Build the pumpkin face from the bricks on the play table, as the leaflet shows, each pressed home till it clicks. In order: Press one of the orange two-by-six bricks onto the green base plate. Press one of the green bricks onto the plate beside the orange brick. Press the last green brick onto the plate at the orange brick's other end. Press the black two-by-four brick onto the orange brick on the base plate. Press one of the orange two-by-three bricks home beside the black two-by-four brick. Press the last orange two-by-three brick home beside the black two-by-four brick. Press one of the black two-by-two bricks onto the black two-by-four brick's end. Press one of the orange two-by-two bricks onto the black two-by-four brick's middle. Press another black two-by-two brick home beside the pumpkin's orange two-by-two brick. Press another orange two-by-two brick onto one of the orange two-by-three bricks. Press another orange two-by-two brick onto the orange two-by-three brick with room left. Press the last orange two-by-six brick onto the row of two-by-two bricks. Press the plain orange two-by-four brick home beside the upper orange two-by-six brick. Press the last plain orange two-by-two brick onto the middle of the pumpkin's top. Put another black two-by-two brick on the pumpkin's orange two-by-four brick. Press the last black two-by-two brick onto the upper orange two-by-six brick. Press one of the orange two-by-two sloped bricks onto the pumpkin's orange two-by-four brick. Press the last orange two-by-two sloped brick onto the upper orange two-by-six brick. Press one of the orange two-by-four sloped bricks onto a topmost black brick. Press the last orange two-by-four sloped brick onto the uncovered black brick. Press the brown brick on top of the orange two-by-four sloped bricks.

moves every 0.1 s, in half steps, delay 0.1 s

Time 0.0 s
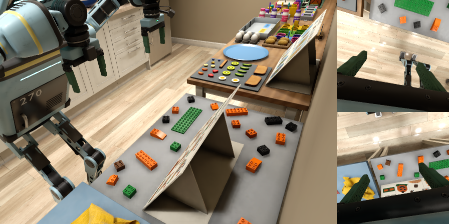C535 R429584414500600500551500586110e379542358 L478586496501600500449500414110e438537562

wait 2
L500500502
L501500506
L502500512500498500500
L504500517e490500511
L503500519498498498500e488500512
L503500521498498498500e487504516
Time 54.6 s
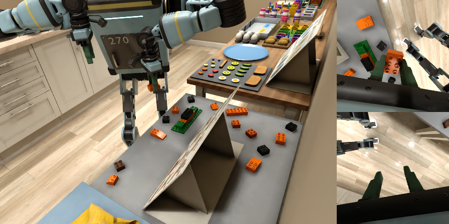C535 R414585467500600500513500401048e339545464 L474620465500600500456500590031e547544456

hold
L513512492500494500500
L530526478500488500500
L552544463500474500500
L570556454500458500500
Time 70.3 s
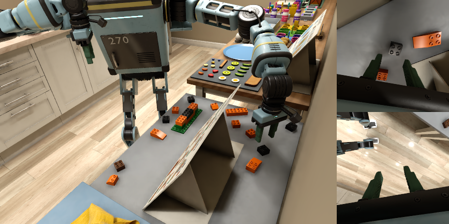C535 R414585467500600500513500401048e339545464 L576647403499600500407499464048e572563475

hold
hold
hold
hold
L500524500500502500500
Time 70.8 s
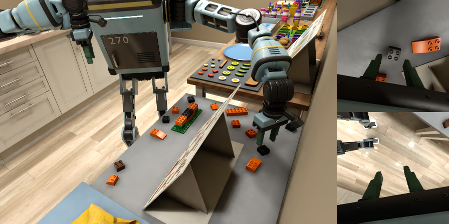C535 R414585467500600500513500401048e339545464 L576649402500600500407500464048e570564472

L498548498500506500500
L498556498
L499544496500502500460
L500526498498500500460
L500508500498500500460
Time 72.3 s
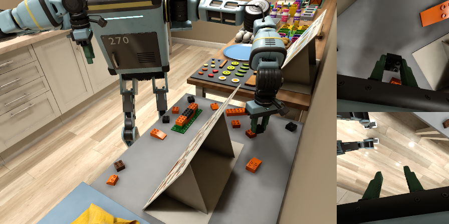C535 R414585467500600500513500401048e339545464 L572646422500600499401500483031e585558494

L411484592502542500500
L398490582502542500500e512494530
L391496574502542502500e504494511
L386500568502542502500
L386502568500542500500
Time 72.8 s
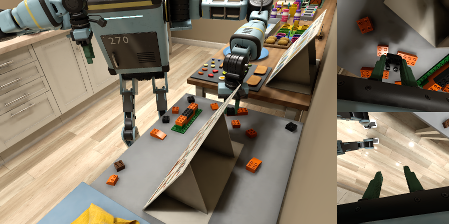C535 R414585467500600501513501401048e339546464 L547642445500600500402500521031e588557501

L385500565500538500500
L389502564502534502500
L400504558502526502500e472504443
L418508548500518500500e472504443
L447514532500512500500e478508458
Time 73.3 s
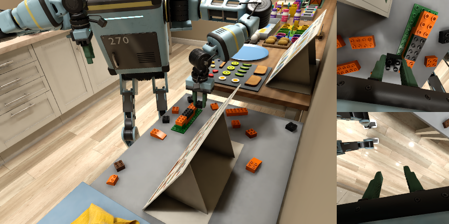C535 R414585467500600500513500401048e339545464 L518643461500600499413500550031e582559488

L473518518e486510476
L491510507
L498504502
hold
hold
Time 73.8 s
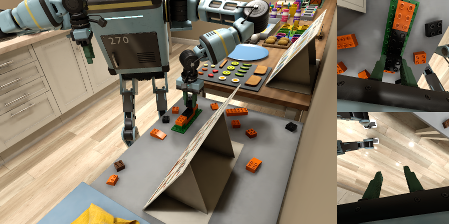C535 R414585467500600500513500401048e339545464 L513646464500600500415500553031e580560485

L500506500
L500510500
L500510500
L500506500
L500504500
L500506500
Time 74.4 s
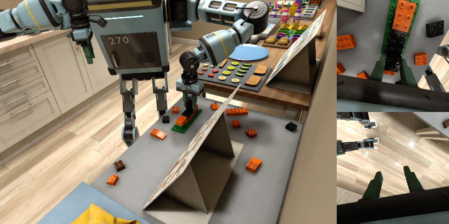C535 R414585467500600500513500401048e339545464 L513648464500600500415500553031e580561485

L500512500
L500516500
L500518500
L500520500
hold
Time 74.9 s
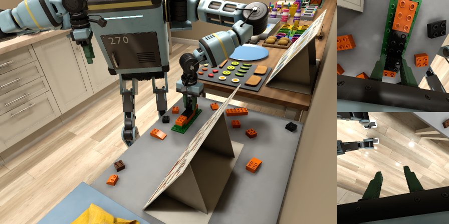C535 R414585467500600500513500401048e339545464 L513649464500600499415501553031e579562484

hold
L500510500
L500502500
L500500500
hold
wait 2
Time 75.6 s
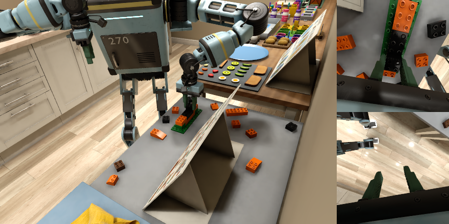C535 R414585467500600500513500401048e339545464 L513649464500600499415501553031e580562484

L500500500502500500517
hold
hold
hold
L500486500
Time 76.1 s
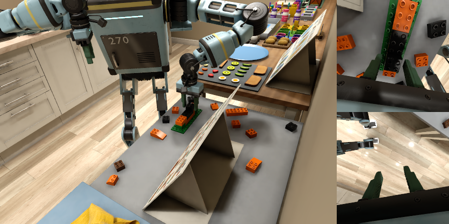C535 R414585467500600500513500401048e339545464 L513649464500600500415500553048e580562484

L498464500
L480436499
L449412500e479462466
L427404499e462458444
L419412500e447456433
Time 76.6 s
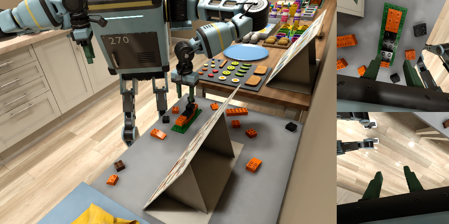C535 R414585467500600500513500401048e339545464 L504631464500600500415500553048e576554479

L431432502e448462442
L451452501
L474474500
L490490498
L498500500
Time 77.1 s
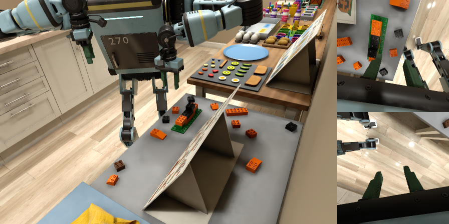C535 R414585467500600500513500401048e339545464 L492620464500600500415500553048e567548469

hold
hold
B504498501
B513493504
B526486507
B539479510
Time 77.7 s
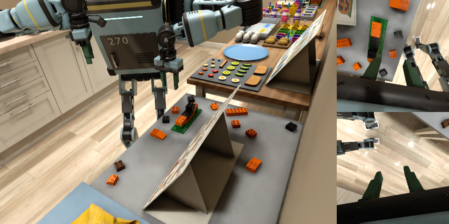C535 R412585462500600500515500401048e337545458 L491620460500600500414500552048e565548465

L495502493 B547475512
B551474513
B549475513
B542478511
B531483509
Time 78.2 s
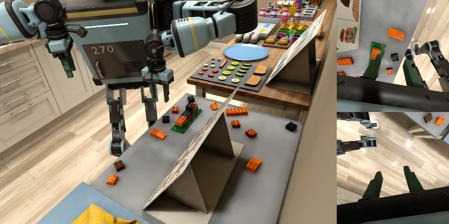C535 R402585436500600501519501402048e329545433 L481620438500600500412500548048e556548449

B517490505
B508498502
B511503502
B523505505
B538506507
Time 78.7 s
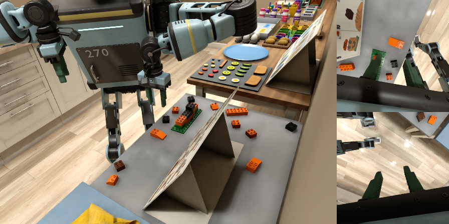C535 R402584427500600500521500402048e327545417 L480619430500600499411500546048e555548439

B551507509
B558509511
B561510512
B561510511
B556508510
